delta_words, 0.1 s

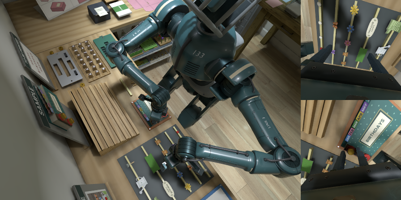R 102 877 391, 0 100 -1, 25 0 97, 34. L 175 825 170, 0 100 0, -84 0 -54, 110. Base. Camera 936, 8 87 49, 100 -9 0

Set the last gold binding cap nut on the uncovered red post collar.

R up 28 B500500500
